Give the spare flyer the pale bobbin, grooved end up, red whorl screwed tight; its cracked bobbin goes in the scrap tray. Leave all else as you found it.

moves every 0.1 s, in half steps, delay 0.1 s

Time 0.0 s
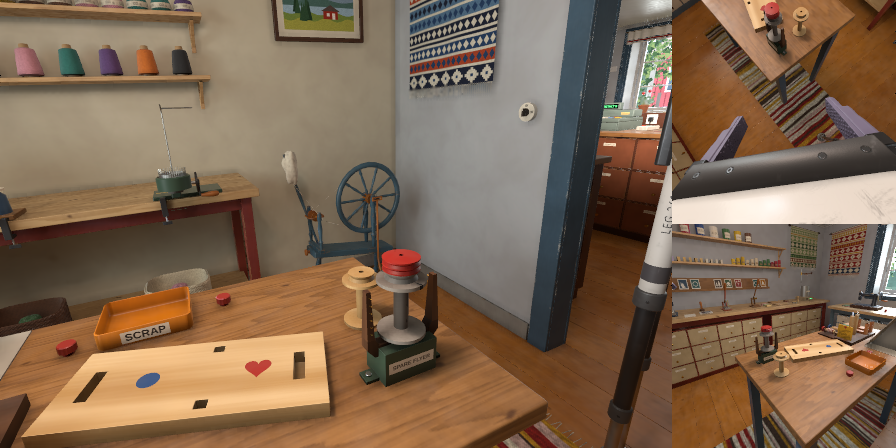C517 R622501354440579512507491599110e718509306

hold
B500499500
B500496500
B501492500
B502487500
B503482500
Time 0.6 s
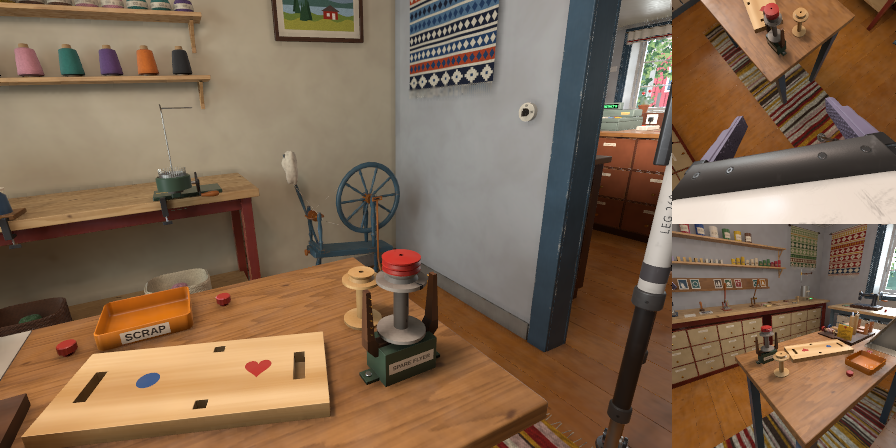C517 R621501355440579512507491599110e717509307

B503478500
B503474500
B503470500
B504467500
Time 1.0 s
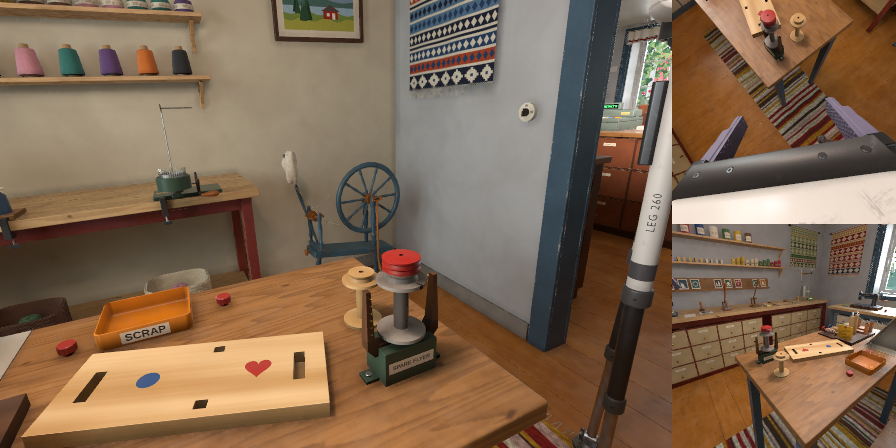C517 R615501360440579512507491599110e710509312

B504464500
B505462500
B505459500
B505457500
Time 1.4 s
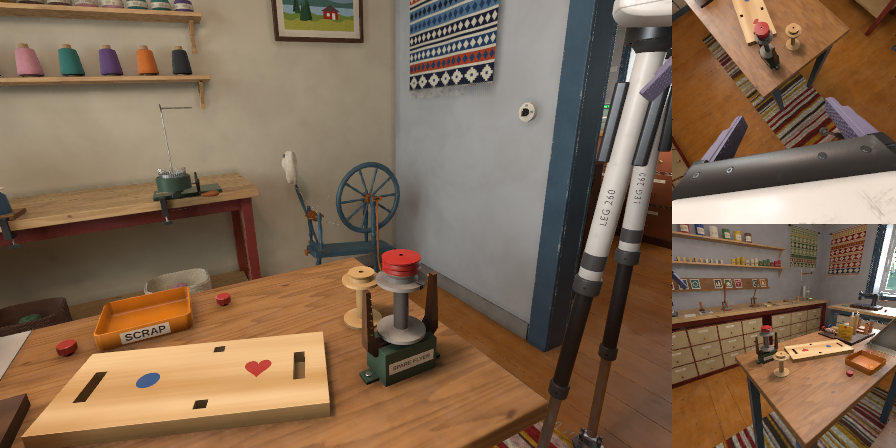C517 R603501369440579512507491599110e699509321

B505455500
B506453500
B506452500
B506452500
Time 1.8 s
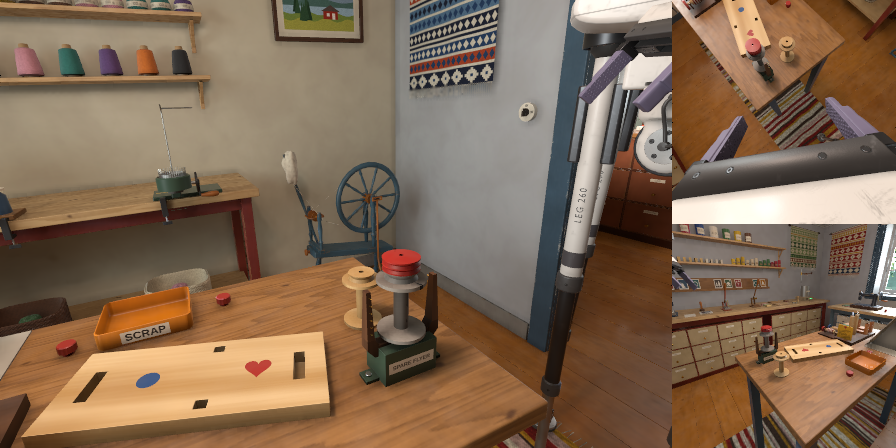C517 R587501381440579512507491599110e681509335

B506453500
B506453501
B505454501
B505455500
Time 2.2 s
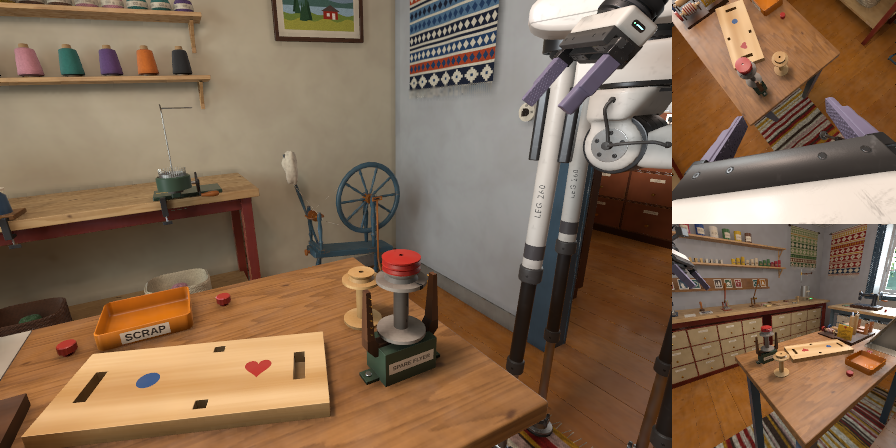C517 R572501393440579512507491599110e666509347

B505457499
B505459500
B505461500
B504464500
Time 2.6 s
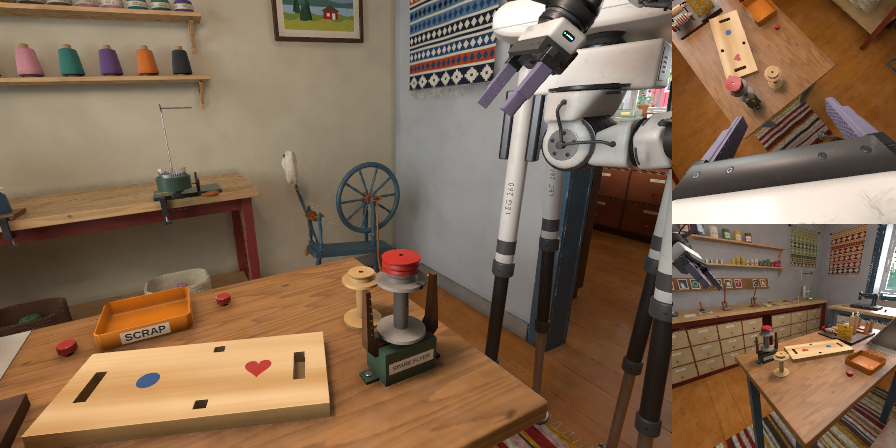C517 R560501403440579512507491599110e656509355

B504467500
B504471500
B503475500
B502479500
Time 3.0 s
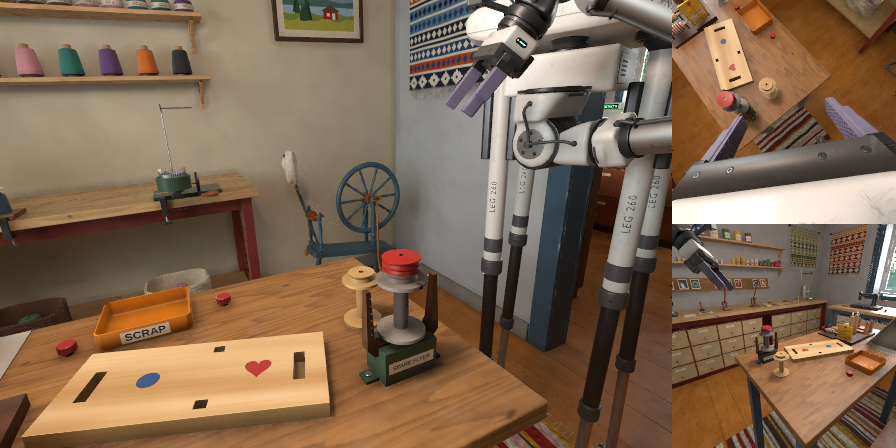C517 R548501412440579512507491599110e643509365

B502483500
B502487500
B501491500
hold
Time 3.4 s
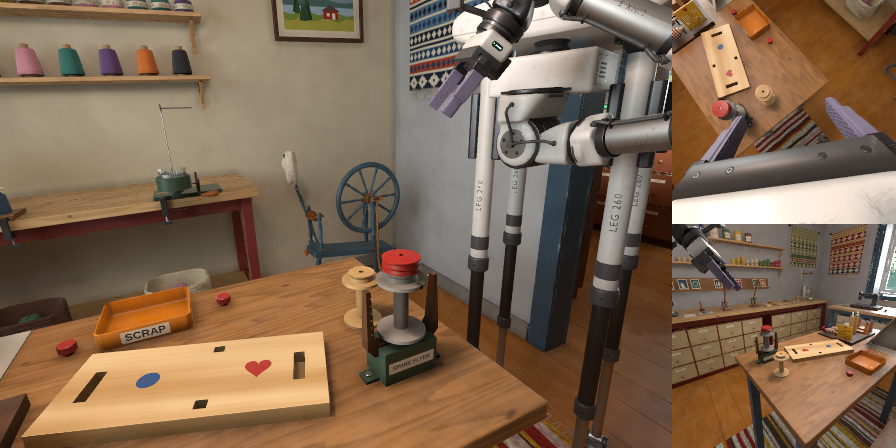C517 R543501416440579512507491599110e639509368

hold
hold
hold
hold
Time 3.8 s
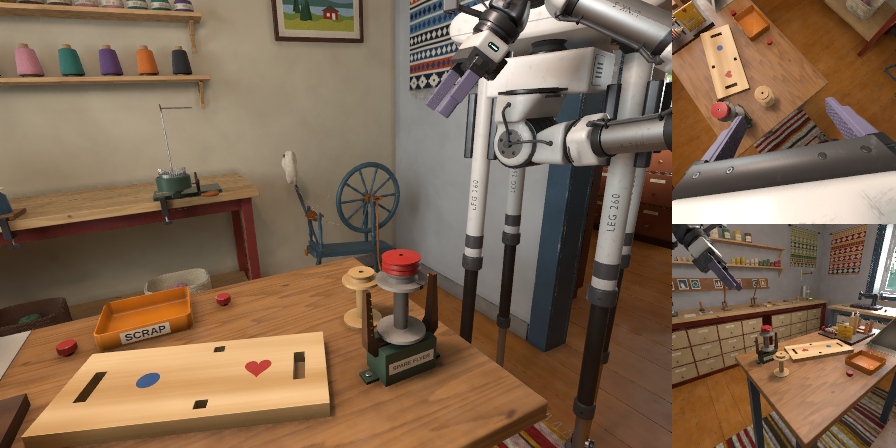C517 R542501416440579512507491599110e638509368

hold
hold
R493508486496506498500
R484516469490514494500
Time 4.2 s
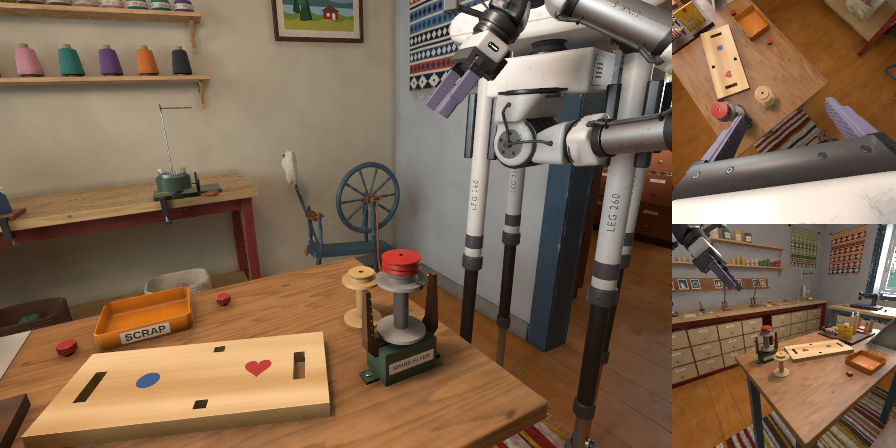C517 R542501416440579512507491599110e638509368

R473526449479526489500
R467534438473534485490
R465538432469544483500
R464540428467550482481e453500486
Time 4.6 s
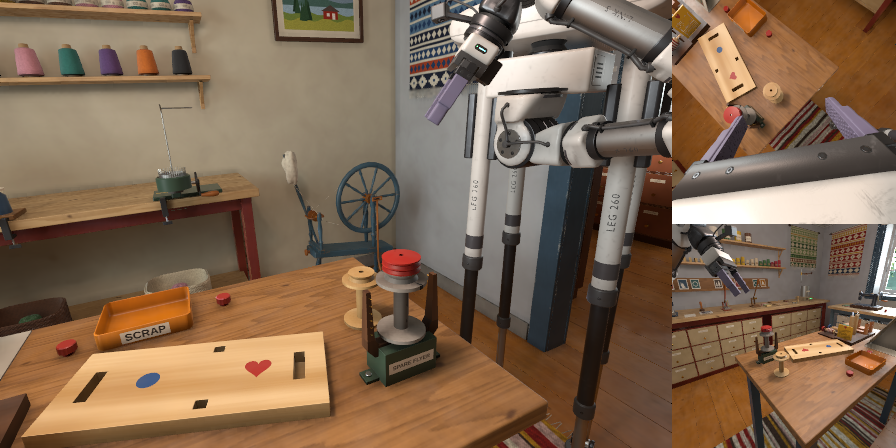C517 R538506408447584511523502597110e632511366

R466540430469552480500e472480493
R469542431469554478472e482462499
R471540435473556477500e484450503
R471540435475556479495e480452503
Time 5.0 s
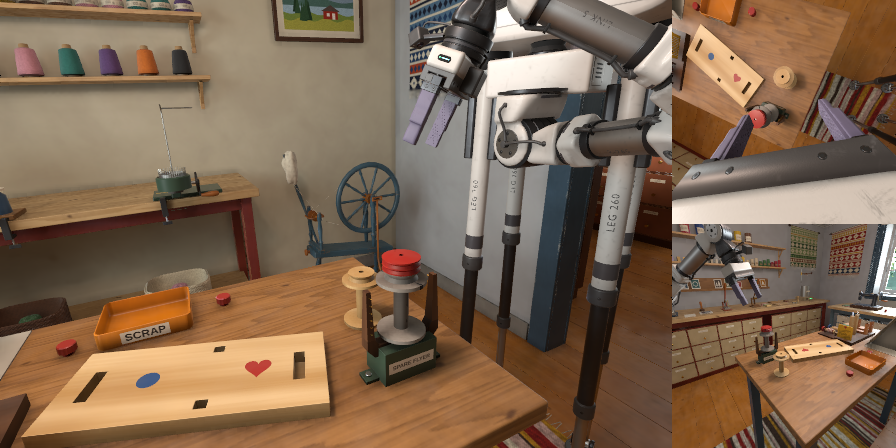C517 R530515392465593508561517578082e624506364

R471542435479556479500e474452503
R471546435481558477500e462462500
R471552435483558477500e454464500
R471556437485558477500e454470500
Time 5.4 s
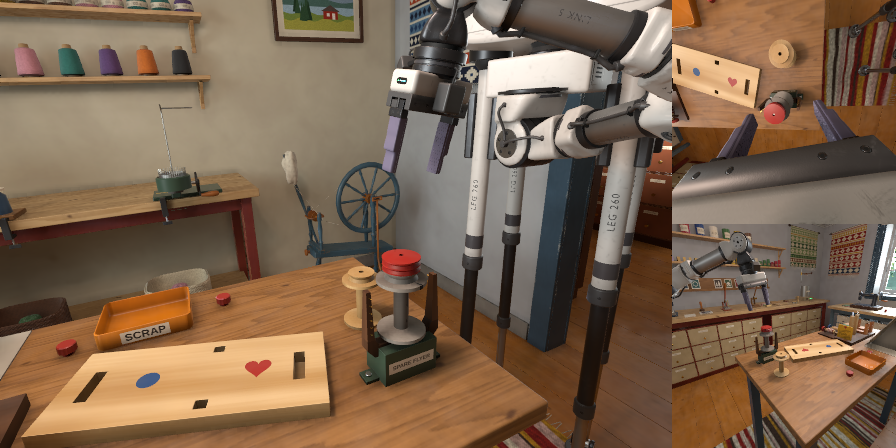C517 R524524379483598504588514545079e617498364

R475558443489552481500
R480556455493544482500
R487550471495532488500
R493536486498520492500
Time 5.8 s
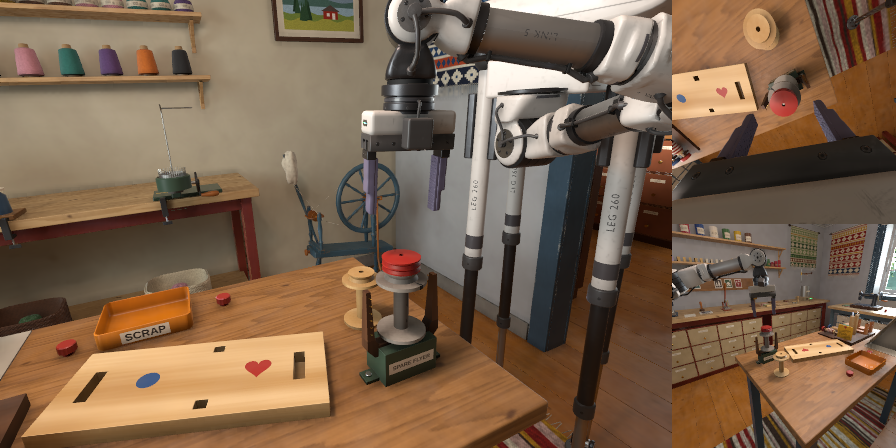C517 R520535369496600502599504515079e610498363

R500520496498510496500
hold
hold
hold
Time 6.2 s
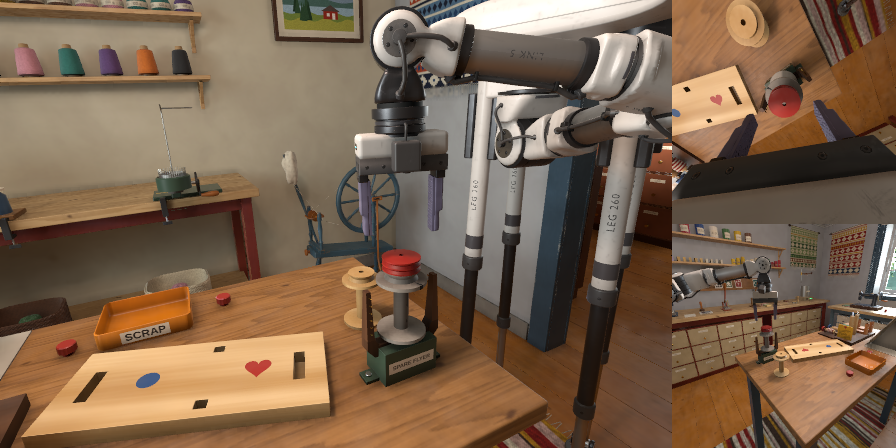C517 R519540367500600500600500505079e607500363

R500516500500498500492
R500532498500498500490
R500548498
R500550498
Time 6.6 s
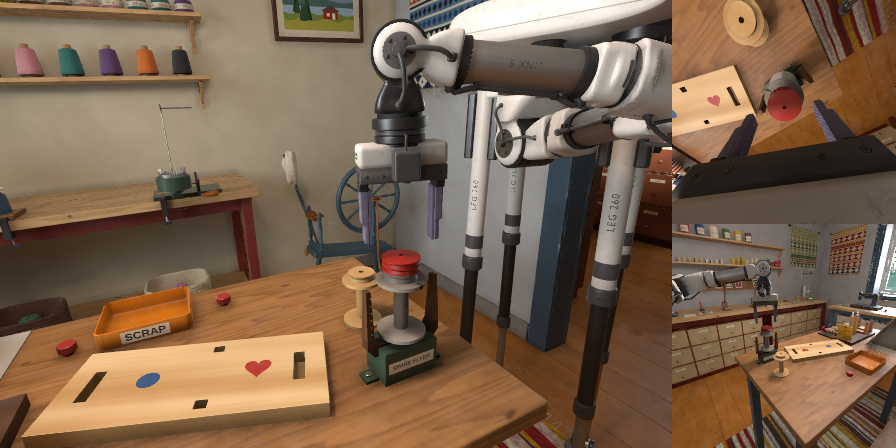C517 R519545367500600500600500506069e608502362

R500544500
R500534500
R500518500
hold
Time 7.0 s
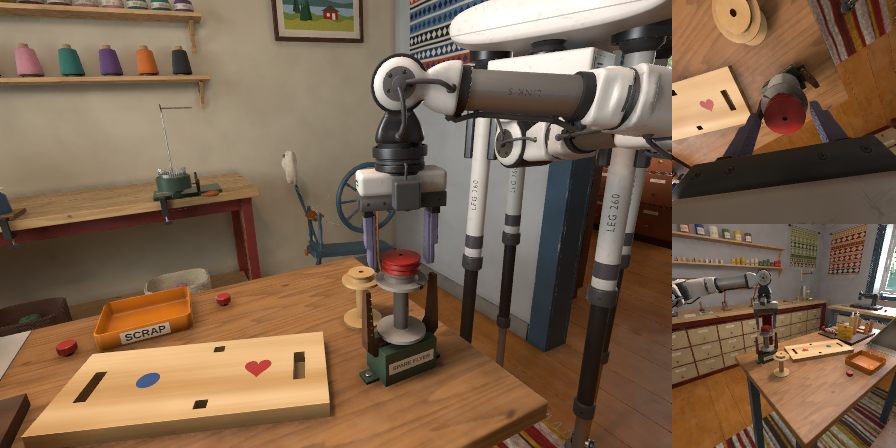C517 R519552367500600500600500506069e608505362

hold
R500500500500500500474
hold
hold
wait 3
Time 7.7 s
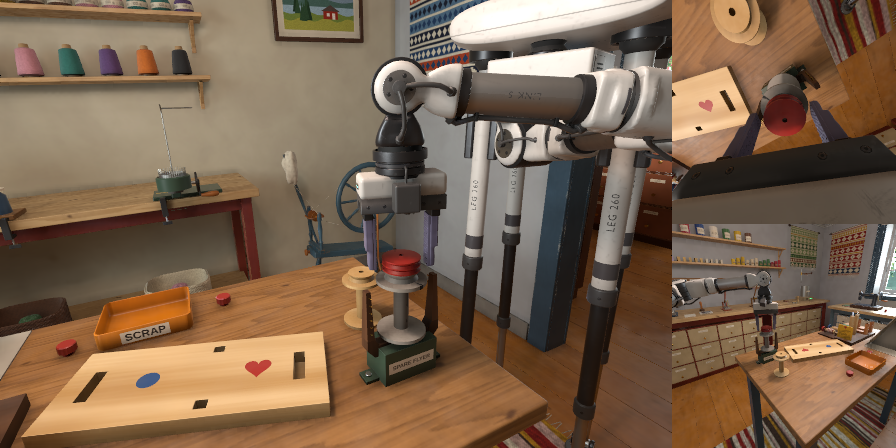C517 R519552367500600500600500506069e609506361

hold
hold
hold
hold
R498500500500458500500
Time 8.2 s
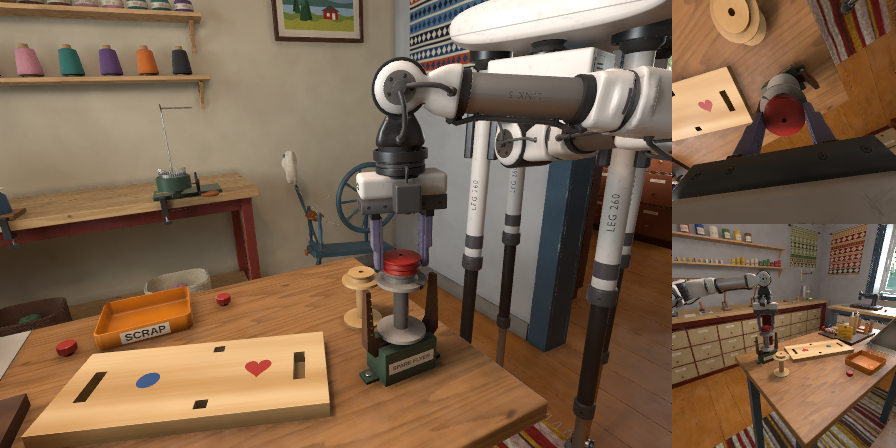C517 R519552367500600500600500506052e609506361

R498500500500416500500
R498500500500392500500
R500500500498390500500
R500500500498390500500
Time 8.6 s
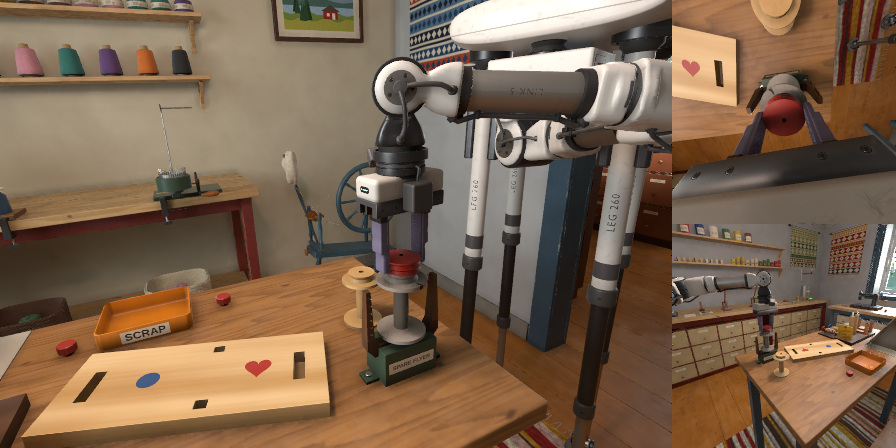C517 R519552367500600500582500557051e609503362

R500500500498390500490
R500500500498390500500
R500500500498390498500
R500500500498390498500
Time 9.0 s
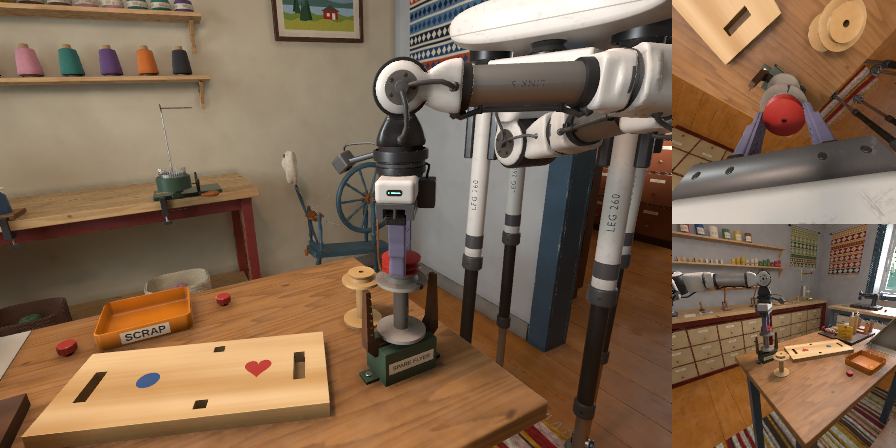C517 R519552367500600500520500598051e610498363

R500500502498392498500
R500500502498392500500
R500498502498392498500
R500498502498390498500e496498500
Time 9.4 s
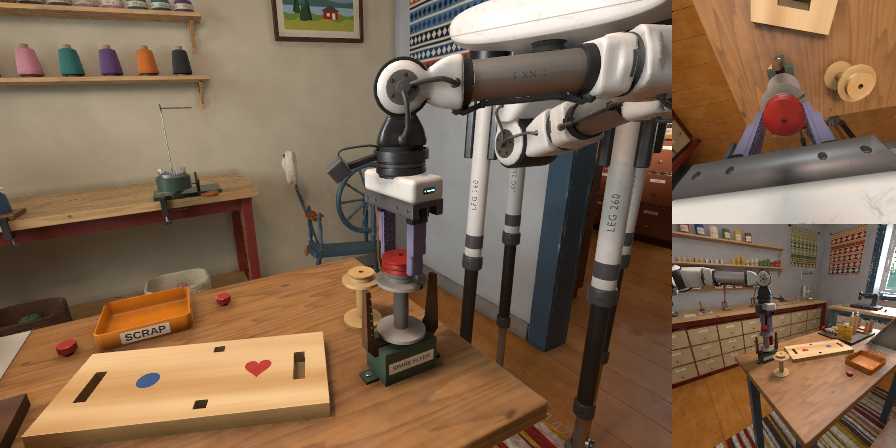C517 R519552367499600501439499579051e610491365

R500498502498390498500
R500498502498390498500e496498500
R500500502498392498500e496504498
R498500502498392498500
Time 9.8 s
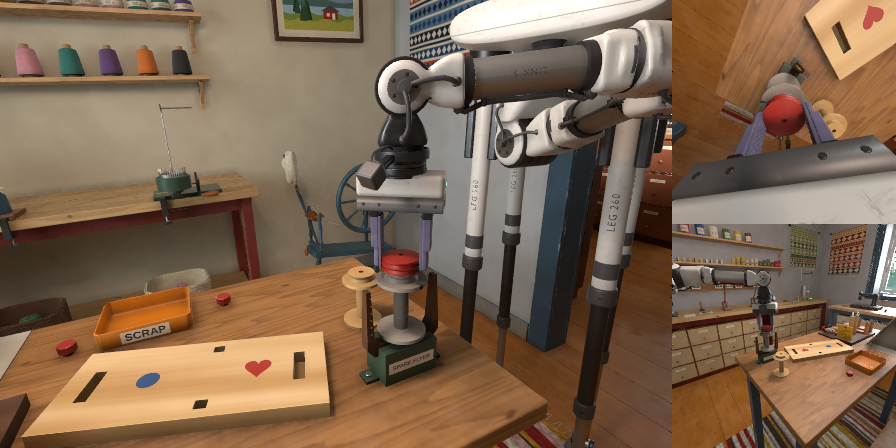C517 R519552367499600501403499524051e610491365

R498498502498392498500e494492502
R498498502500390496500e494504498
R498498502500390496500
R498498502500392498500e494484504
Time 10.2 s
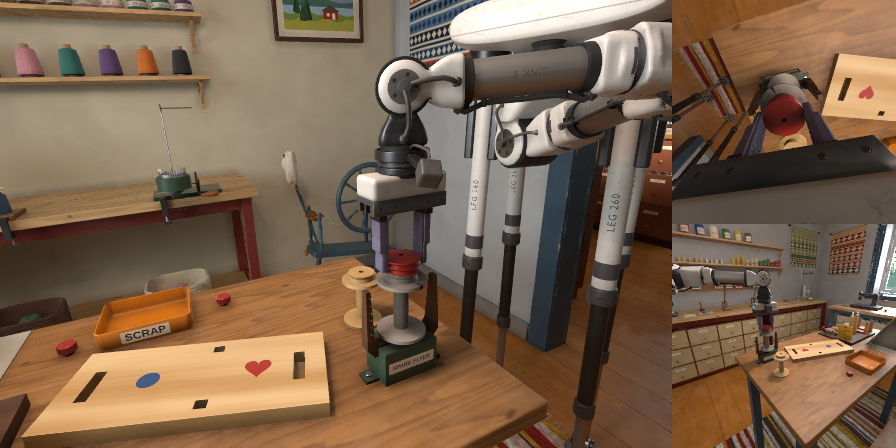C517 R519552367499600500413499451051e610492365

R498498502500398498511
R498498502500430498500
R498498502500466498500
hold
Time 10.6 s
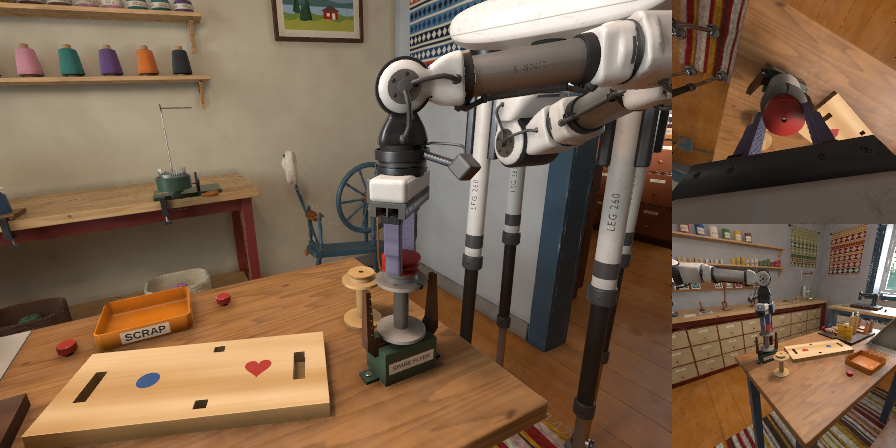C517 R519552367499600500456499410062e610488367

hold
hold
hold
hold
R500502500500544500500
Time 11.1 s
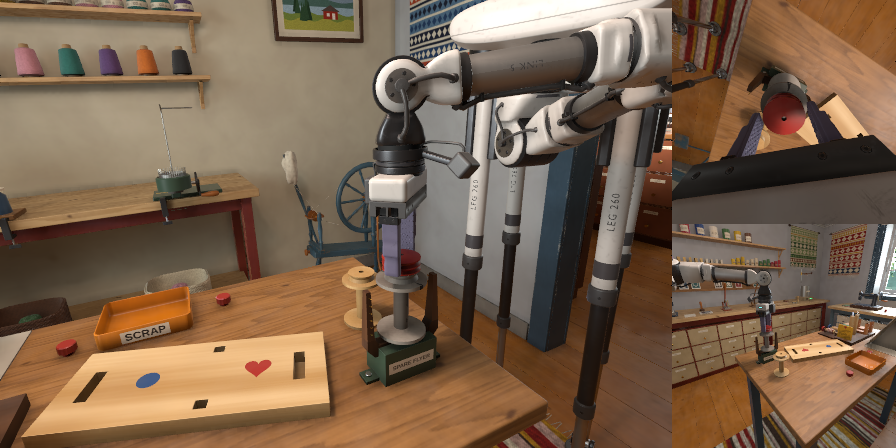C517 R519552367500600500457500410062e609488367

R500500500502588500500
R500500500502614500500
R500500500500616500500
R500500500500616500500
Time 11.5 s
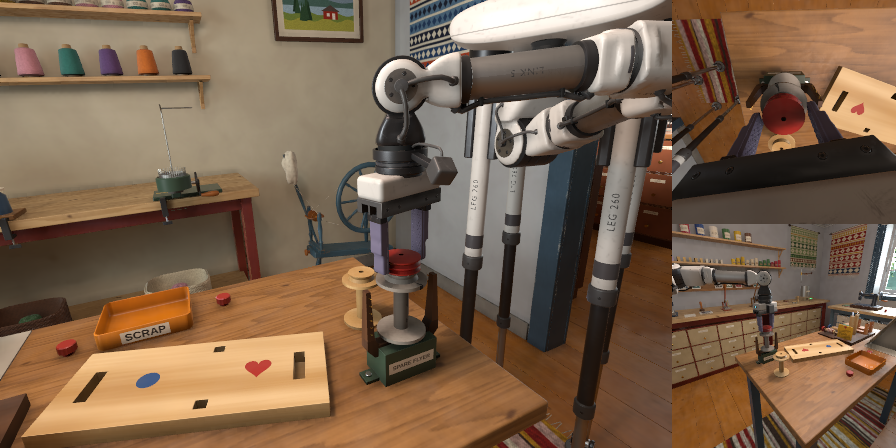C517 R519552367500600500409500458062e610493365

R500500500500616500500e500536490
R500500500502614500500
R500502500502614500500
R500500500502616500500
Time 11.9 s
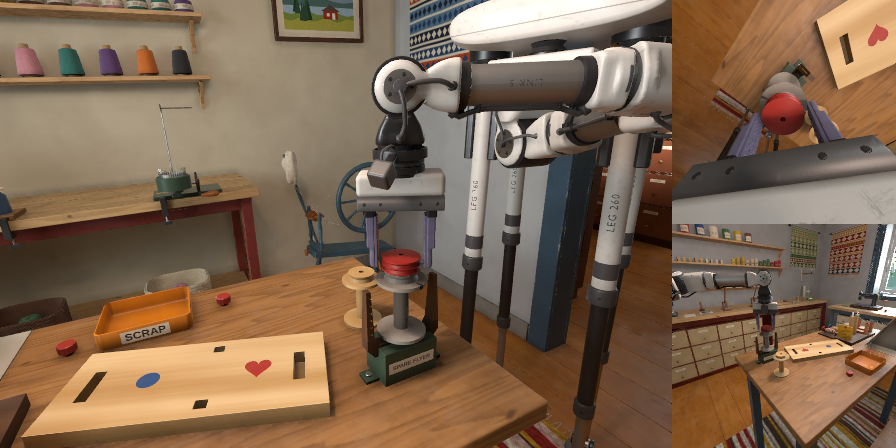C517 R519552367500600500407500536062e609499363

R500500500500616500500
R500500500500616500500
R500500500502616500500
R500500500502616500500
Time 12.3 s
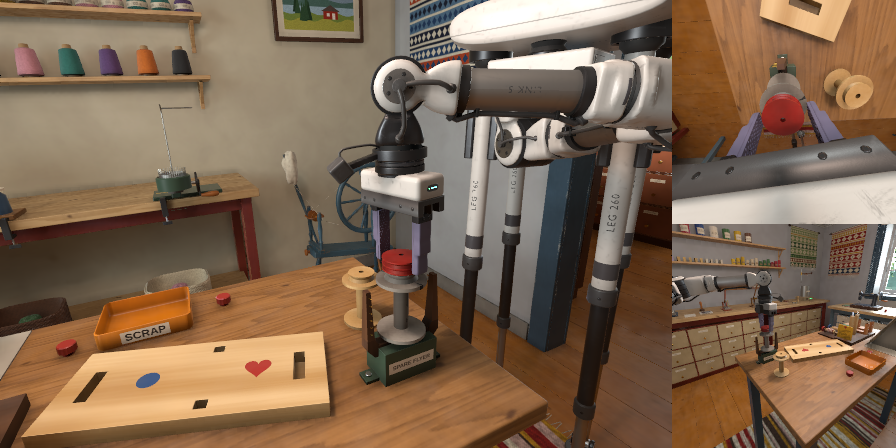C517 R519552367500600500461500592062e609504362

R500500500502614502500
R500500500502616500500
R500502500500616500500e496508498
R498500500500616500500e502490502
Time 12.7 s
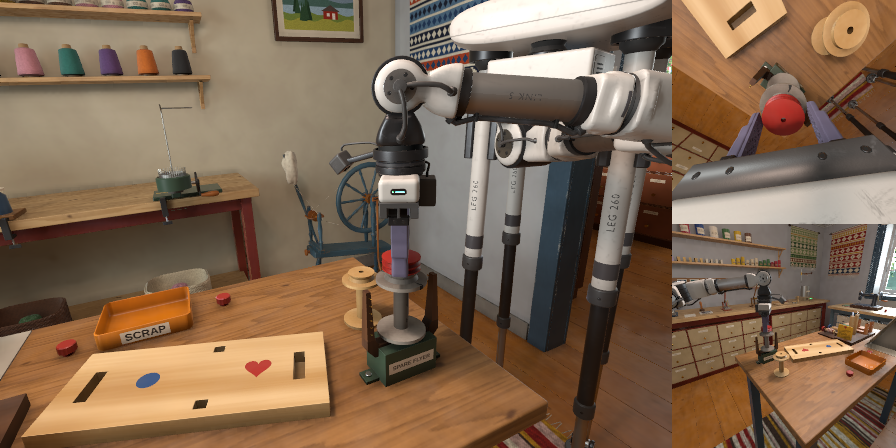C517 R519552367500600500540500592062e608507361

R500500500502614500500
R500500500502614500500
R500500500502616500500
R500500500500616500500e504488502
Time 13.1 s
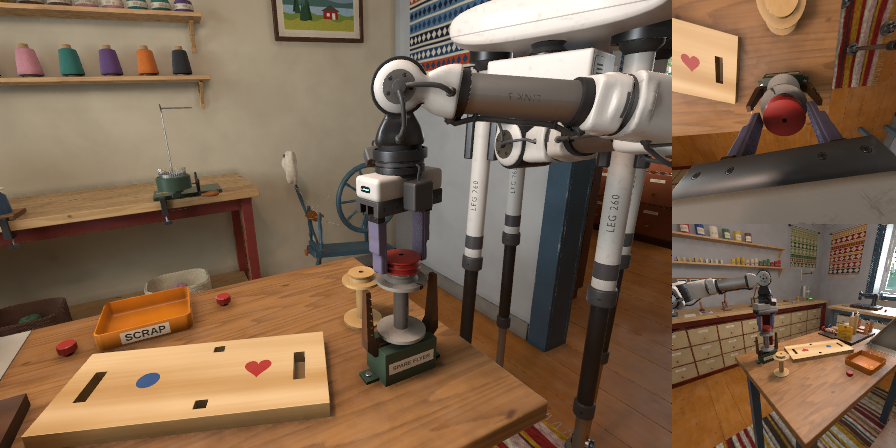C517 R519552367500600500589500545062e608507361

R500500500500616500500
R500500500500616500500
R500502500502616500500
R500500498502616500500e498508498
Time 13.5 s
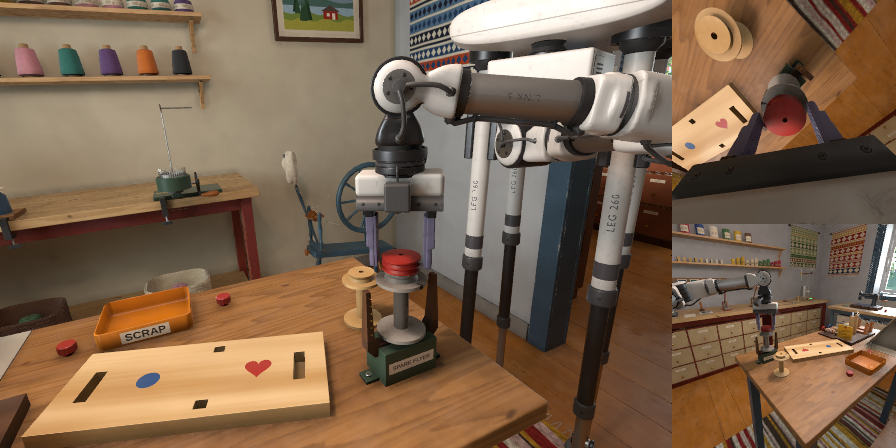C517 R519552367500600500594500466062e608507361

R500500500502616500500e504484502
R500500500502616500500
R500500500500608500481
R500500500500572500500
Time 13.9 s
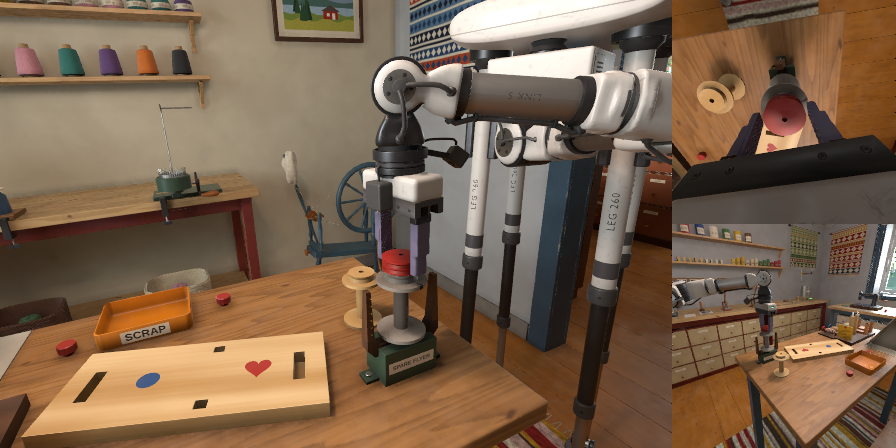C517 R519552367500600500533500406062e608508361

R500500500500526500500
R500500500500464500500
R500498502500414500500
R500498502500388500500
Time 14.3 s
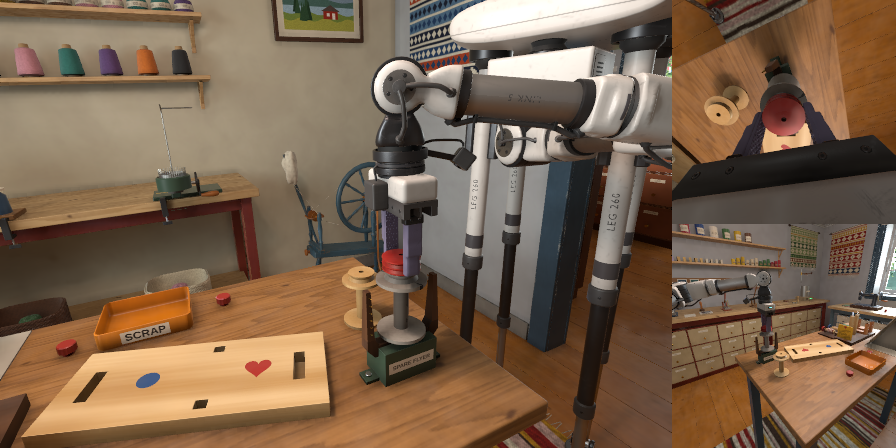C517 R519552367500600500537500407052e608508361

R500498502498382500500
R500498502498382500500
R500498502498384500500
R500498502500384500500
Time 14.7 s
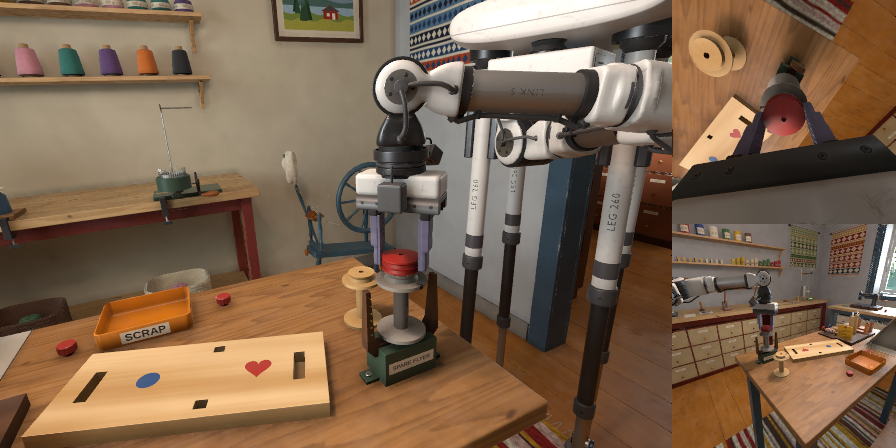C517 R519552367500600500593500463052e609504362

R500498502500382498500e500466508
R498498502500382498500
R498498502500384498500
R498498502500384498500
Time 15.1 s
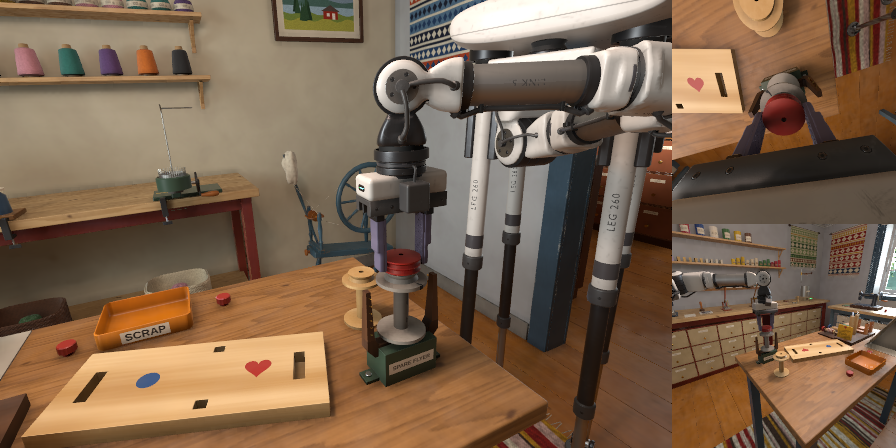C517 R519552367500600500591500542052e610498363

R498498502500382500500
R498498502500382500500
R498498502500384500500e498490504
R498498502498384500500e498496502
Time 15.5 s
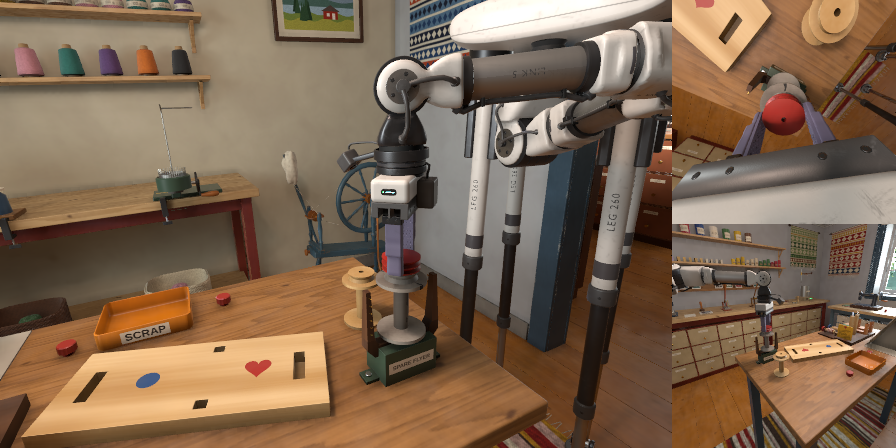C517 R519552367500600500532500595052e610492365

R498498502498382500500e496500500
R498498502498382500500e496504498
R498498500498384500500
R498498500498384498500e496500500
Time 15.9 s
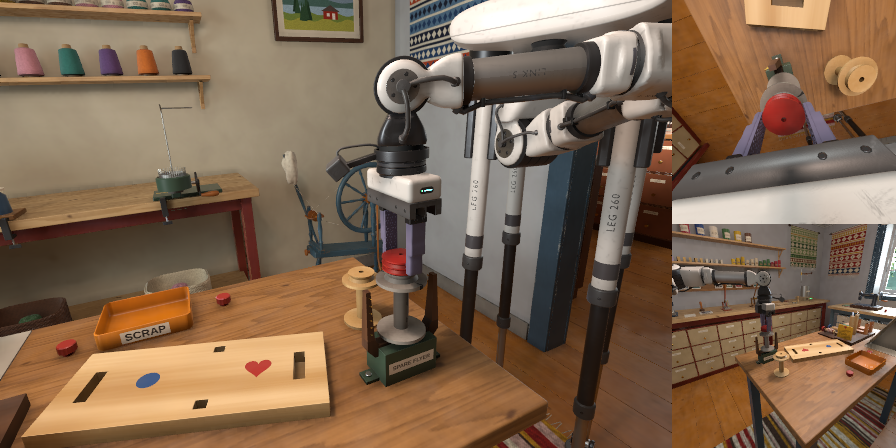C517 R519552367500600500453499588052e610492365

R498498500498382498500e496502498
R498498500498382498500
R498498500498384498500e496492502
R498498500498384498500e496500500
